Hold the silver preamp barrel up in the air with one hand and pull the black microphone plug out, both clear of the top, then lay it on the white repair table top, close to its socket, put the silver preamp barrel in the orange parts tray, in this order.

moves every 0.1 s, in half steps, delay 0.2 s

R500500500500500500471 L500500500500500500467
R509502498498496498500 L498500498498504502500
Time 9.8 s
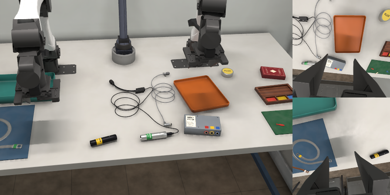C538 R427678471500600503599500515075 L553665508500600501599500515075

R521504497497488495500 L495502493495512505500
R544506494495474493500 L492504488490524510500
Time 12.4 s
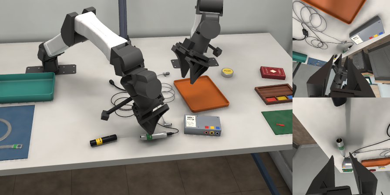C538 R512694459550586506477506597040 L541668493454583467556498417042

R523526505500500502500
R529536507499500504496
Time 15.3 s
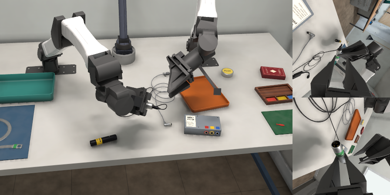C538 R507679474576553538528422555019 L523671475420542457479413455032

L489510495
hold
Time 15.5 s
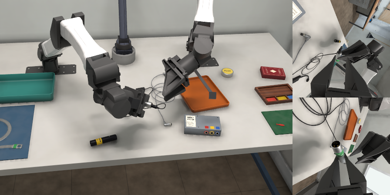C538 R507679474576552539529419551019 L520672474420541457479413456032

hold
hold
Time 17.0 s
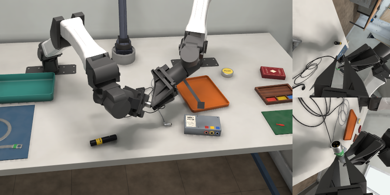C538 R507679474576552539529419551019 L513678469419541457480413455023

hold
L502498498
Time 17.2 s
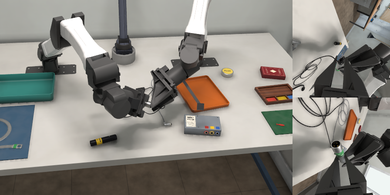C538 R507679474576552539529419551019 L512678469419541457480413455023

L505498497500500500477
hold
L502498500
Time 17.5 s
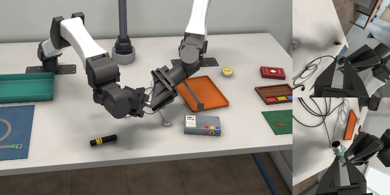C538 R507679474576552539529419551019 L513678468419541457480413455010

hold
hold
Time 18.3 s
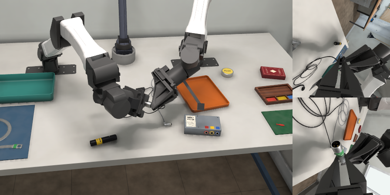C538 R507679474576552539529419551019 L513678468420541456480413455008

R480492516514502509500 L550498468494478490500
R475492521518504512500 L560498462492474488500
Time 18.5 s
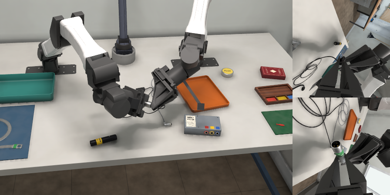C538 R507679474576552539530419551019 L513678468420541456480413455008

R470494524522504513500 L571500458493468486500
R467494528525504516500 L582500453493464484500
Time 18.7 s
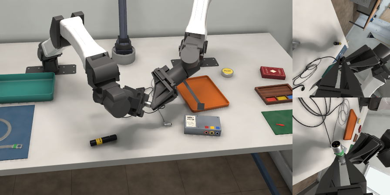C538 R507679474576552539530419551019 L514678468420541456480413456008

R462494533527504518500 L592500447491460484500
R457494536530504521500 L603500443490454481500
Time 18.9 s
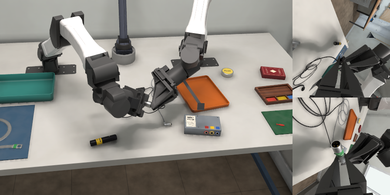C538 R507679474576552539530419551019 L514678468420541456480413456008

R454494539532504523500 L612498437488450479500
R454492541534504524500 L620498432489448477500
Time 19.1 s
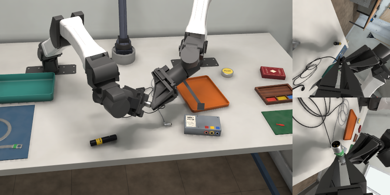C538 R506679475576552539530419550019 L514678468421541455480413455008

L575494459491468486500
R488492516511502507500 L520492484
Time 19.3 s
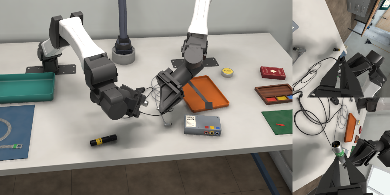C538 R502679478572554543538417541019 L527679461434546441482413454008

hold
R497494505503500503500
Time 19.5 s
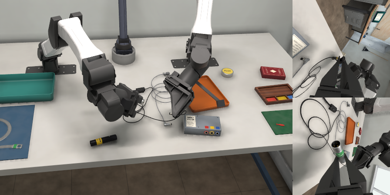C538 R500679479571554545539416538019 L530679459437546437482413454008

hold
hold
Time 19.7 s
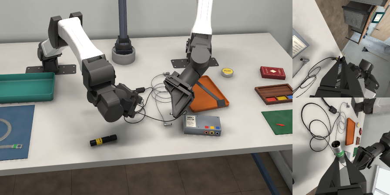C538 R500679480570554546540416537019 L529679459437546437482413454008

R500492502497500495500 L499498496504494501500
R499490506492500490500 L497504495514490503500
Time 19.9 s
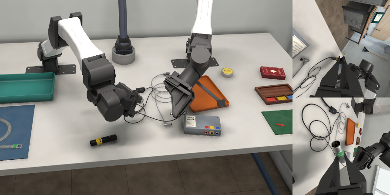C538 R500679480570555546541417537019 L529679459437546437482413454008

R498488508485500484500 L495512497530484505500
R501482513482498482500 L492522498543478508500
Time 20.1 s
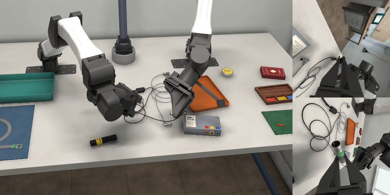C538 R500679480571554544539417540019 L529679459439548437484415450008

R500480510484498482500 L488530499555472510500
R500482508487498485500 L487536501561468510500
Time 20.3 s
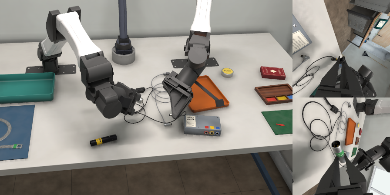C538 R500679481574553541534418545019 L529681459442555440490422438008

L485538501564466508500
R501490504497500495500 L485538503564464506500
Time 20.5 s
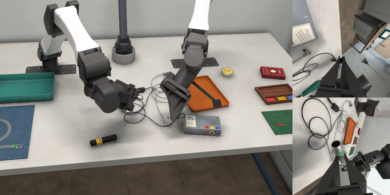C538 R500678482576552539530419550019 L527684459446565447499436423008

L485538503563462504500
L485536505562460499500
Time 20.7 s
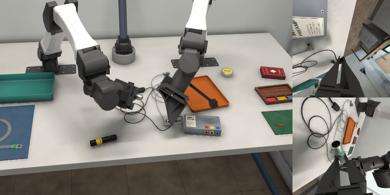C538 R500678482576552539529419551019 L526688459450575456511455411008

R502488502 L485536505558460497500
L487538505552464495500
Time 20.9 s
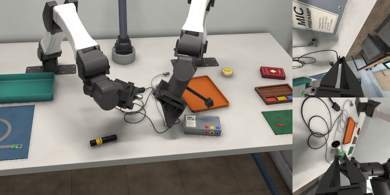C538 R500678482576552539529419551019 L525691460455583466523474406008

L490540506542472495500
L494540507530482496500
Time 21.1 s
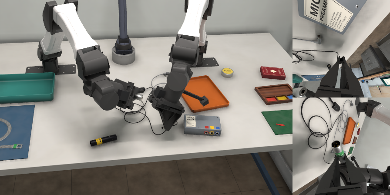C538 R500678482576552539529419551019 L523695460460589476535490407008

L497538505517490498500
L498534502
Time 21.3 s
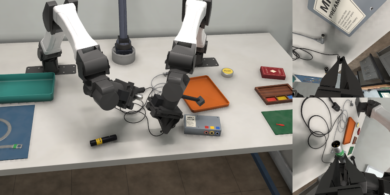C538 R500678482576552539529419551019 L523698460463591483541500409008

L498526500
L498520500
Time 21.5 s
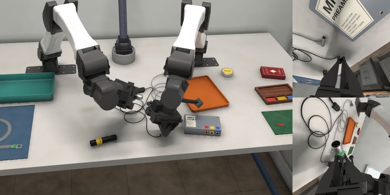C538 R500678482576552539529419551019 L523701460463592485543502410008

L500516502
L499512504
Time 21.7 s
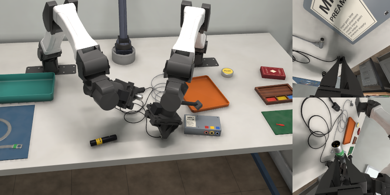C538 R500678482576552539529419551019 L522703460463592484543502410008

hold
hold
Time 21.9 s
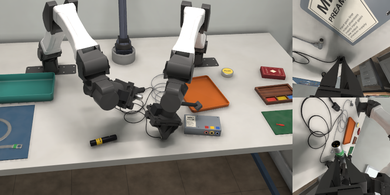C538 R500678482576552539529419551019 L522703460463592484543501410008

L499512504504500499515
hold
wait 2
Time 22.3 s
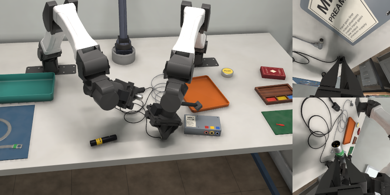C538 R500678482576552539529419551019 L523703460463592484543502410021

L501504506
L504494509
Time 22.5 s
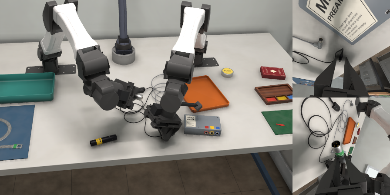C538 R500678482576552539529419551019 L522703460463592484543502410023

L510478512
L519454515500500500500
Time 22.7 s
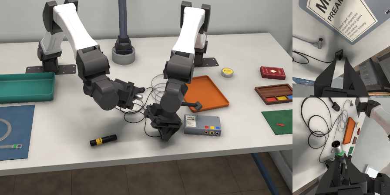C538 R500678482576552539529419551019 L523702460464592484543502410023

R510488508498498500500 L535432516498496502500
R523490517493496505500 L552420522496490501500
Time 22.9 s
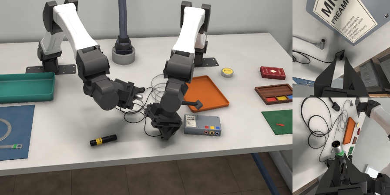C538 R500678482576552539529419551019 L524701462464592487543504410023

R544492534483492513500 L578426536496482501500
R568494552471488520500 L601442551498474500500
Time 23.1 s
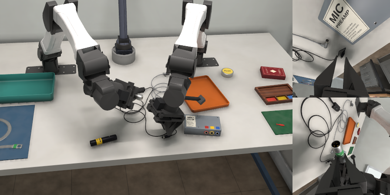C538 R501678483575554539530420552019 L529692464464592484546502411023

R589498571463486527500 L613456562500468500500
R603500582455486527500 L616464567500466500500
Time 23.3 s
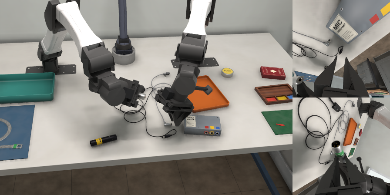C538 R505679486571560537533425557019 L536687467465592481551501414023

R608500587452488524500 L616466567498466502500
R615498591447492519500 L621466566496464501500
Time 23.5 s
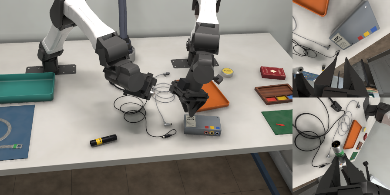C538 R515680494562571532537437568019 L548683473468592477560501420023

R619498590448496511500 L617466563496464499500
R620502588448498505500 L607470561498468500500
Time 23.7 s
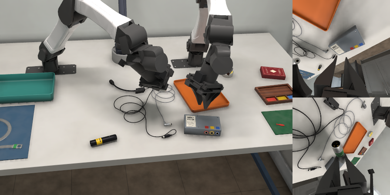C538 R525681502554581521539453579019 L560680479470592473569501428023

R611514582453500500500 L589476553500474500500
R597524573462502496500 L563484539500482500500
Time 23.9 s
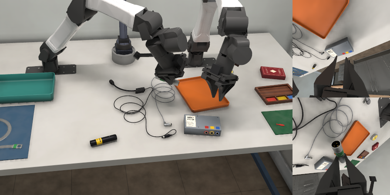C538 R537681510551586507539470587019 L572677485475591468578500437023

R579534561472502496500 L540490523500488502500
R557540537482500496500 L516494512
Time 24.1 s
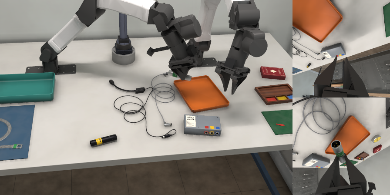C538 R549683519551585490540486591019 L581675490478591466583499445023

R539538517490500498500
R523530505
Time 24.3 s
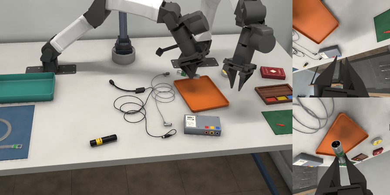C538 R555688523551584484540492591019 L583674491478591465585500447023

R516516502
hold
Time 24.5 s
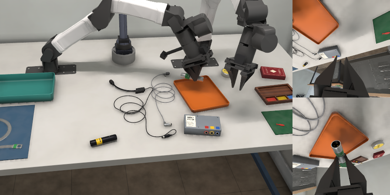C538 R556691524551584483540494591019 L584674491478591465585500447023

R507500497 L500496502
hold
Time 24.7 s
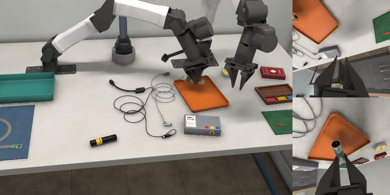C538 R557693524551584483540494591019 L583674491478591466585500447023

hold
R504506499500500500500
R504514501502502502500
